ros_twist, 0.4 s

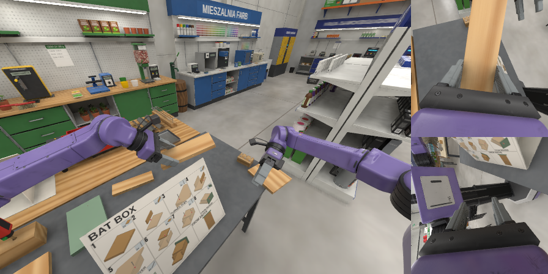R 452 -186 253, -65 57 -51, 53 -15 -83, 55. L 516 125 321, 31 -63 -71, -94 -32 -12, 70. Base. Head 0 35. Camera 139 1 670, 82 0 -58, 0 -100 0

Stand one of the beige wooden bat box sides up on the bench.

right_twist: {linear: {x: 0.002, y: 0.011, z: -0.003}, angular: {x: -0.01, y: 0.03, z: -0.01}}
right_gripper: {position: 0.055}
left_twist: {linear: {x: -0.082, y: -0.200, z: 0.007}, angular: {x: 0.22, y: -0.40, z: -0.46}}
left_gripper: {position: 0.060}
cmd_vel: {linear: {x: 0.000, y: 0.000}, angular: {z: 0.000}}
head: {pan: 0.00, tilt: 0.00}
